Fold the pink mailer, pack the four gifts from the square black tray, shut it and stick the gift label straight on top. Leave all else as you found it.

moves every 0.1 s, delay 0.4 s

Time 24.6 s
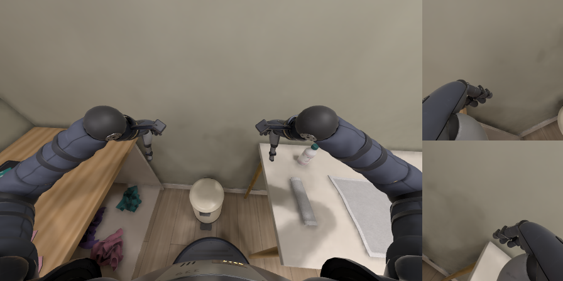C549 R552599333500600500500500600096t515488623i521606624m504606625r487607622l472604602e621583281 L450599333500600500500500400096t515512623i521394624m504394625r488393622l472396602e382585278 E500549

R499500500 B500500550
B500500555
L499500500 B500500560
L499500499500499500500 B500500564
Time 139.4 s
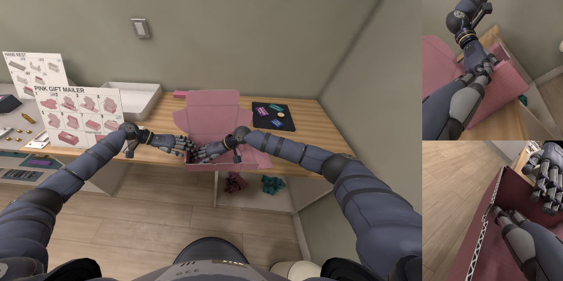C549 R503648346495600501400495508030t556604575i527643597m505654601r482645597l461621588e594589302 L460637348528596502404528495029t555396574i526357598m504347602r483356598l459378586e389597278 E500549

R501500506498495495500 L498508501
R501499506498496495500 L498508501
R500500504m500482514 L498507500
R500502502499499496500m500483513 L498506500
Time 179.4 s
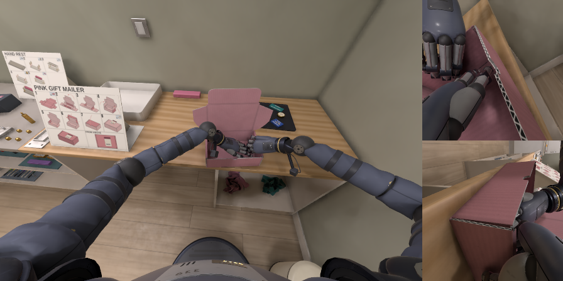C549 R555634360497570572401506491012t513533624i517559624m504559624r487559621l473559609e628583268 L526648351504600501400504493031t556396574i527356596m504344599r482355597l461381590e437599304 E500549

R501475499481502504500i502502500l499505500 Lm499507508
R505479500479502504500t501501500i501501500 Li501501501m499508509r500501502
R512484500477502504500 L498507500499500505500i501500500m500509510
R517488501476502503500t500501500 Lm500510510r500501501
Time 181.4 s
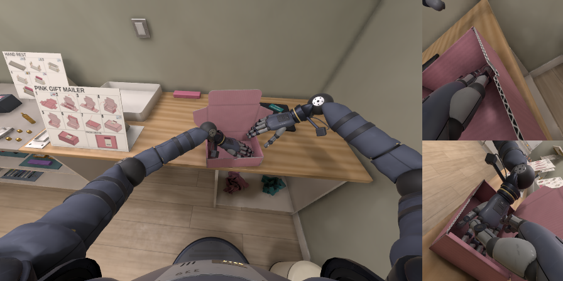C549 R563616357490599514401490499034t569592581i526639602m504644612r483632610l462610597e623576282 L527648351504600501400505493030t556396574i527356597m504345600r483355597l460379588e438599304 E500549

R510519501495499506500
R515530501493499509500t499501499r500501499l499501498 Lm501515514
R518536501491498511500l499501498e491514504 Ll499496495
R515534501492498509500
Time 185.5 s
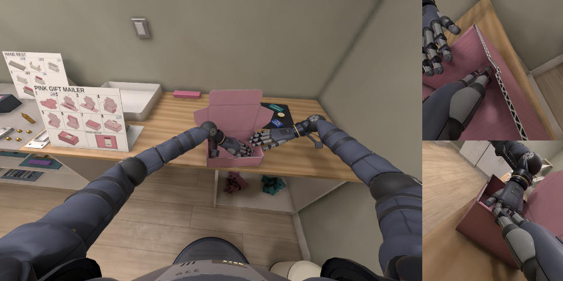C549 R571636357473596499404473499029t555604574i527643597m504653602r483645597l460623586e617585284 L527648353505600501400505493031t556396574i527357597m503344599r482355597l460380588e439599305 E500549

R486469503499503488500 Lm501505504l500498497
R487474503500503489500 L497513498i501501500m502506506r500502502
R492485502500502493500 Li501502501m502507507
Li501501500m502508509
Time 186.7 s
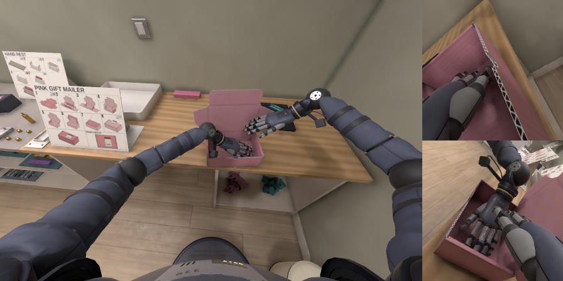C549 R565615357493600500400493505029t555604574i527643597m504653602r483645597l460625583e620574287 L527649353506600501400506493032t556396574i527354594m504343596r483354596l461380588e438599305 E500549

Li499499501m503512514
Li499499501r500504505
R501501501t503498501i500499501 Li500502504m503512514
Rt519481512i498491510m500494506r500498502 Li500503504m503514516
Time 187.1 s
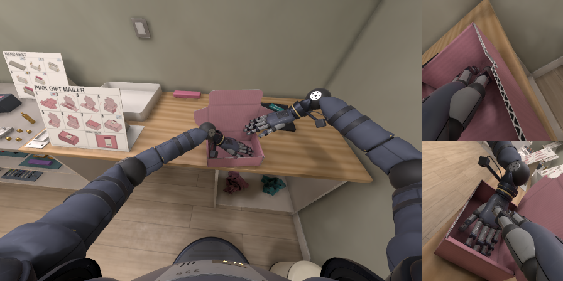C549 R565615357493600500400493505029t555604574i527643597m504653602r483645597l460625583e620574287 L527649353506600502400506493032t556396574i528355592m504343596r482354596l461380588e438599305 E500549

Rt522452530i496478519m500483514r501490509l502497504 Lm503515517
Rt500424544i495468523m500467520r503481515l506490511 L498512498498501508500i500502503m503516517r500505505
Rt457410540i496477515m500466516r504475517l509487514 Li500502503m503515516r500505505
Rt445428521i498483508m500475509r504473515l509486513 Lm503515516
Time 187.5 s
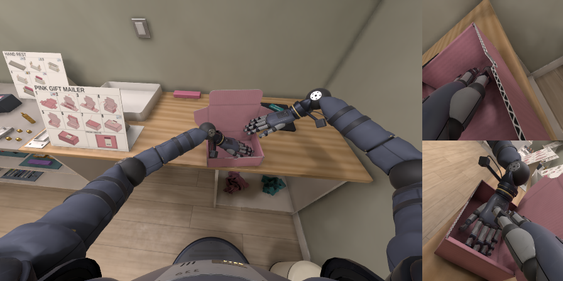C549 R565615357493600500400493505031t561600576i526641600m504652603r483645598l460625583e620574287 L527649353507600502400507493033t556396574i527355594m504343597r483354596l461379588e438599305 E500549

Rm500484503 Li500503503m503515516r500505505
Rt482480497i500495502r501489504l503496503
Rt493492498l502496503 Li500502502m503516516
Rt493497499 Lm503517516
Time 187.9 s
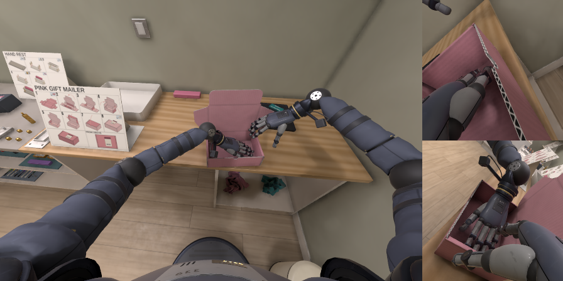C548 R565615357493600500400493505091t539507626i521611622m504614624r487618617l468612597e620574287 L527649353507600502400507493031t556396574i527356596m504344599r483355598l461379588e438599305 E500549

Lm503517516
R502500501500501501500t496508501i500487501m500491500r500491500l501493504 Lm503516515r500504503
R505497500500502504500t499512501i500484501m500488500r500487500l500491505 Li499501501m503518516r499503503
R508496499500502506500t500512501i500486500m500488500r500487500l500491504 Lm503519517r500504503
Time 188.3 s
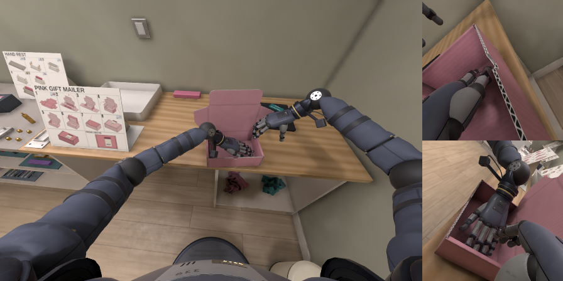C548 R565615357493600500400493505096t519487623i521606624m504606625r488607621l471606601e620574287 L527649353507600502400507493031t556396574i527356597m504345600r482356598l461379588e438599305 E500549

R510495499500503508500t500512500i500488500m500488500r500487500l500490504 Lr500505505
R511494499501504509500t500512500i500487500m499488500r500487500l500491503 Lr500504505
R512494499501504509500t500512500i500487500m499488500r500488500l500488502 Lm503519518
R512496499501504509500t500512500i500488500m500488500r500488500l500486501 Li500501501m503520518
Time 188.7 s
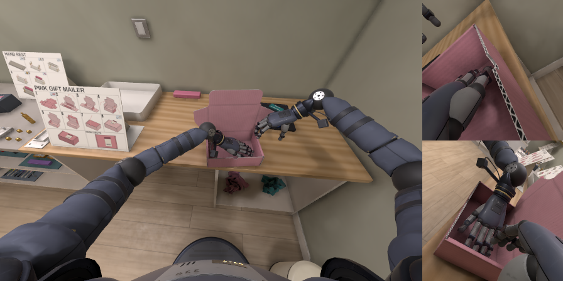C548 R566614357488599501401488507079t515499624i521590625m505595625r488595621l472596606e622574285 L527649353507600502400507493030t556396574i527356597m504345600r482356598l461379588e438599305 E500549

R512498500500503509500t500511500i500495500m500488500r500488500l500489500 Lr500502502
R513499502500503508500t500510500i500495500m500490500r500495500l500491500
R515501503501503508500t500504500m500495500r500495500l500496500 Lm504521518
R517502504502503507500t500503500m500497500l500497500 Lm504521519r500501502
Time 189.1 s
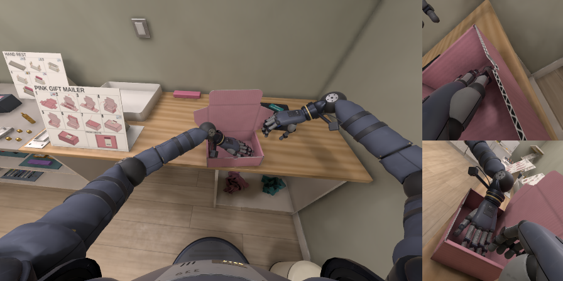C548 R570611356475597504404475512050t515513624i521575625m504580625r488579621l472581610e625575279 L527649353507600502400507493030t556396574i526357597m504345600r482356599l461379588e438599305 E500549

R518503505501503507500m500499500 Lr500501501l500501500
R518504506501502507500t500509498i500495499m500497499 Lm504522519
R518505506501503507500t500503500i500499500m500499500e500503499 Lr500501501
R516507510501504507500t500508498i500496499m500497499e498503501 Lm504522520l499496495
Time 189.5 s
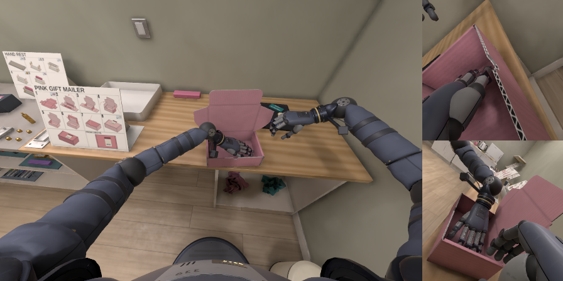C548 R576610356464593507408464516035t515521624i521570625m504571625r488571621l472573610e627577276 L527649353507600502400507493030t556396574i527357597m504346600r482356599l461379588e438599305 E500549

R512510515500506508500t500497501i500503501m500501501e494507506 Lm503523520r500501501
R504515527499509509500e486512515
R498521541498513510500e477516525
R494523548497514510500e469515532 Lm504524520
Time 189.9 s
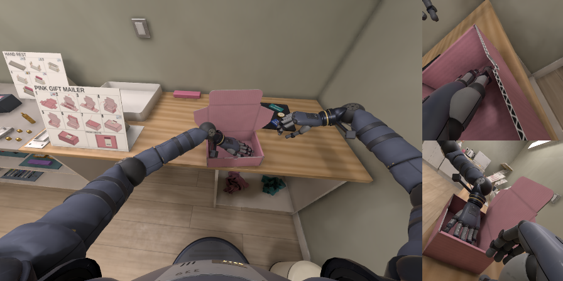C548 R583612359455589510413454519027t515527624i521568625m504569625r488570621l472573609e626578276 L527649353507600502400507493030t556396574i527357597m504345600r482356598l461381590e438599305 E500549

R492522546497513509500 Lr500501500
R490515535498509506500 Lm504524521r501500500
R489508519498504504500 Lr500500501
R486502507498500503500 Lm503524521r500501502
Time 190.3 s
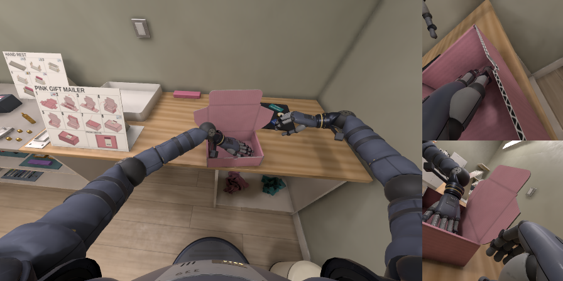C548 R583619374444582516426443534031t515524624i521570626m504570626r488570621l472573609e617584285 L527649353507600502401507493030t556396574i527357597m504345600r482356598l461379588e438599305 E500549

R481500499497497502500 Lm503525521r499500500
R480500496496494501500 Lr500499499
R484499493497492500500 Li500500501r500499499
R492497488500489500500 Lm503525521
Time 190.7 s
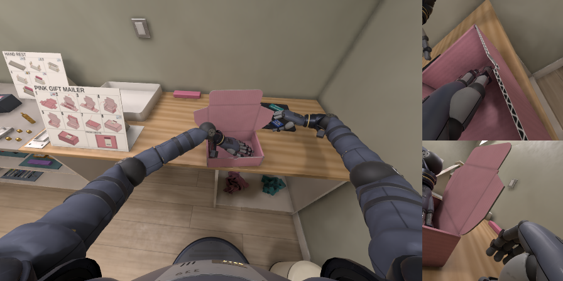C549 R577622383439577517433438541031t515524624i521570626m504570626r488570621l472573609e608586294 L527649353507600502401508493030t556396574i527357597m505345601r483356598l461379588e438599305 E500549

R500496481502486499500 Li501500500r500500499
R502494478503488497500 Li500499499m503526521r500501500
R498493477503495495500e527498476 Li500499499
R491492477503501492500 Lm503526521
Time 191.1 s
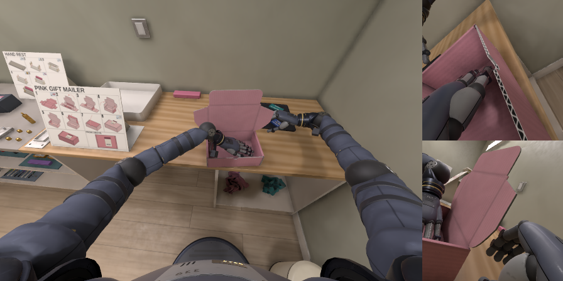C549 R571621379437578508429439535031t515524624i521570626m504570626r488570621l472573609e606586295 L528649353508600502401508493030t556396574i527356597m505346601r482355598l461379588e438599305 E500549

R486490477504504490500i501500500 Li500498497r500499500
R480489479504507489500 Lm502526521
R475489480502510489500 Li500499498
R469490483501513490500i501503500
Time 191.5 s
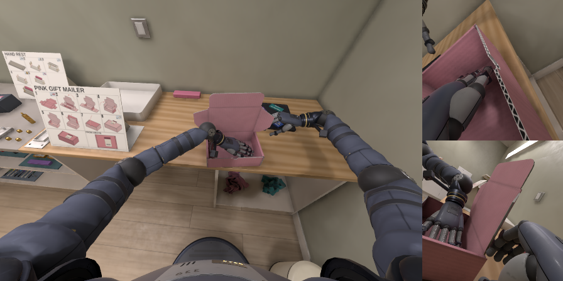C549 R570619369443582506421444526031t515524624i520569626m504570626r488570621l472573609e616585286 L527649353508600502401508494030t556396574i527356597m505346601r482356598l461379588e438599304 E500549

R463492488500515493500 Li500499498m503527521r500499499
R462493496499515497500 Li500499499m503527521
R467494506499515499500
R472494518500513500500i499499500m500502500e494492517 Lr500499499
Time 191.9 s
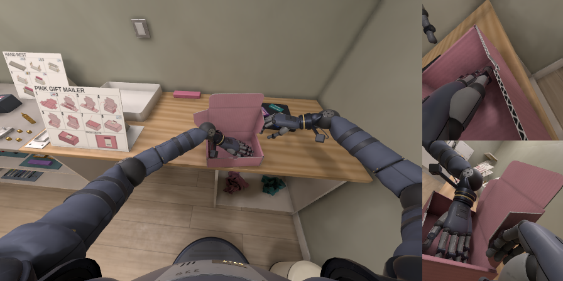C548 R560614361460590516417457536030t515524625i521569625m504569625r488570621l472573609e627580274 L527649353508600502401508493030t556396574i527357598m504346601r482355597l461379588e438599305 E500549

R475494528500511501500 Li501498497l500501500
R483495526500508501500
R494499513500505500500r499503501
R508502493499501498500m500499500l500502500 Li500498498l499496495
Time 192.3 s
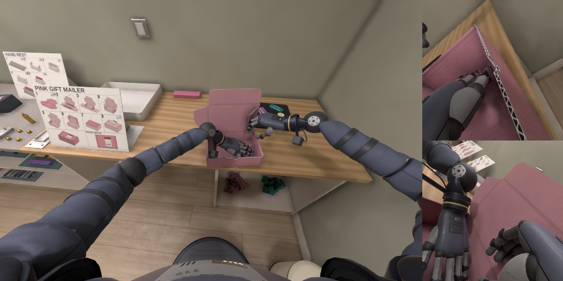C548 R546611362467591523426460553032t515524625i521570625m504570626r488568621l472573609e627576276 L528649353508600502401508493030t556396574i526356597m504347602r482354596l461379588e438599305 E500549

R522504472498498497500r500501500
R529503464497497497500
R531501466497497497500 Lm503527522
R528499473497497497500m500501500 Li500501500
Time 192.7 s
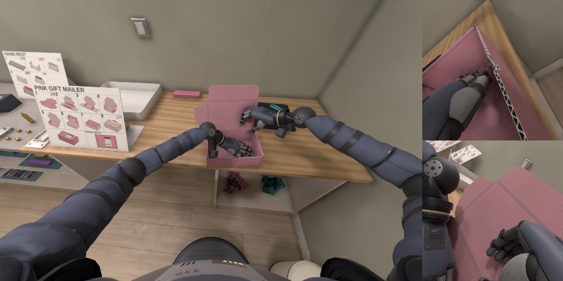C549 R543610367469592525430460559031t515524625i521570625m504570626r487571622l473572609e625575280 L528649353508600502401508493030t556396574i527356597m504346601r482353596l461381590e438599305 E500549

R525499478496497496500r500499500 Li500501501
R519499485 Li500501501
R510500494498499499500
Li500501501
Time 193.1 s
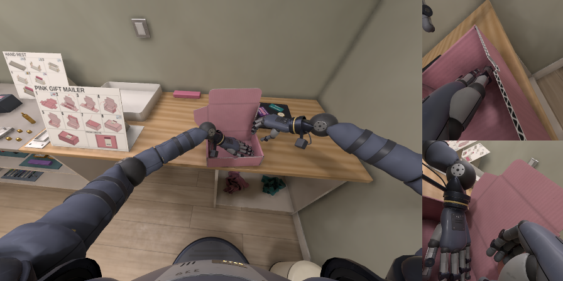C548 R555610353473594522426465557031t515524625i521570625m504570625r488571622l473573609e633569266 L527649353508600502401508493031t556396574i527355595m504346601r482353596l461379588e438599305 E500549

hold
hold
hold
L495506498
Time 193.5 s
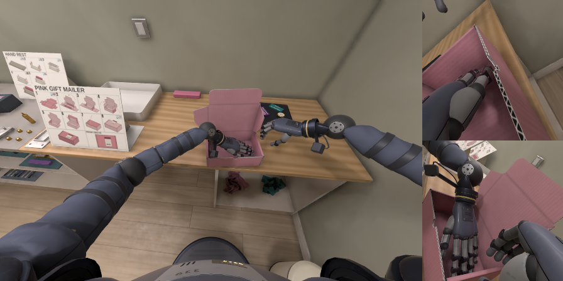C548 R561609348475595518424469557031t515524625i521570625m504570625r488570622l473573609e635567262 L527649353507600502401508493030t556396574i527356596m504346601r482353596l461379588e438599305 E500549

L495497498
R500501501 L494485499
L491473499m502525518
L483458500499499505500r500501501
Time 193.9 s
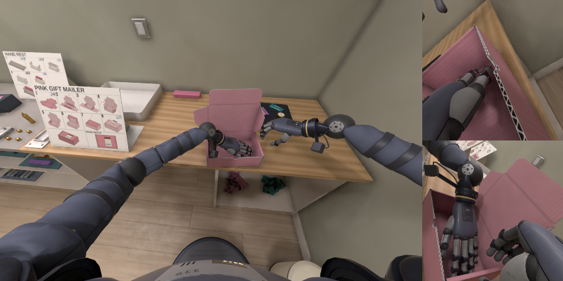C549 R560609348475595518424469557031t515524625i521570625m504570625r488570622l473573609e635567262 L527648353507600502400507493029t556396574i527357597m504348603r482353596l461379588e438599305 E500549

L475447501499498503500m499497498r500500499
L467457501500498501500m498481486r500500499
L461477500500499499500m498477483r500501501
L451494500500500493500
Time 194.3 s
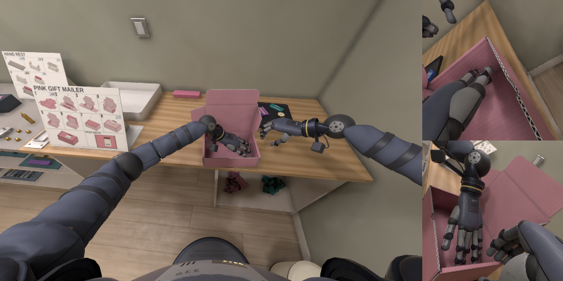C549 R560610348475595518424469557031t515524625i521570625m504570625r488570622l473573609e635567261 L523636352501600500400501493016t556396574i527357597m507374624r482354596l461379588e434593307 E500549

L442504500500500488500m499490490e447511472
L439510499500500485500
L444513498501500485500
L461515499501500489500
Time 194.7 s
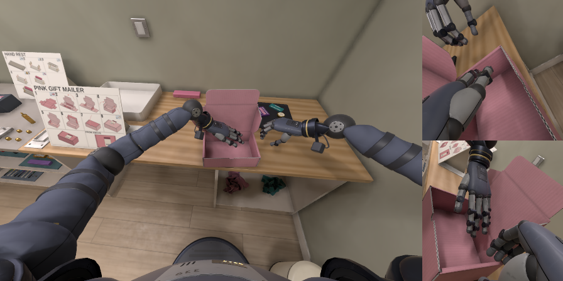C549 R560610348475595518424469557031t515524625i521570625m504570625r488570622l473573609e635567261 L507624352505600501400505492027t555396574i527357597m505352608r482355597l460379588e418590305 E500549

L480516500500500494500
L493519500
L498521500
L500521500500500500500l500501500
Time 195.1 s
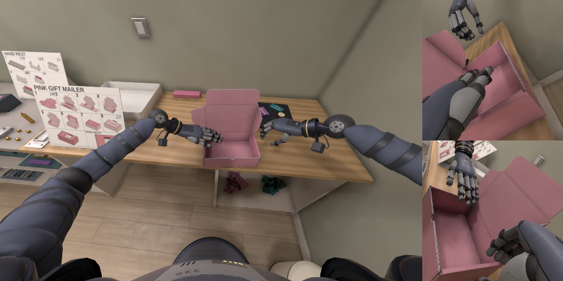C549 R561609348475595518424469557031t515524625i521570625m504570625r488570622l473573609e636567261 L485629352525597503404525492029t555396574i527357597m504347602r482355598l460379588e401596291 E500549

L500518500
L500516499
L499518499l499498498
L499518499l499499498
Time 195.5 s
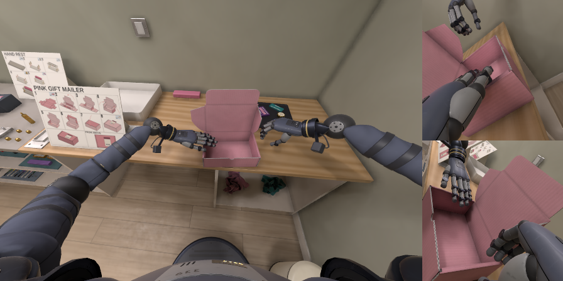C549 R560610348475595518424469557031t515524625i521570625m504570625r488570622l473573609e635567261 L483637352527596502404527492029t555396574i527357597m504347602r482355598l461379588e401600288 E500549

Lt500501503l499499499
Lt500502505l499500499
L499511499t500503506
L499502499t501504507
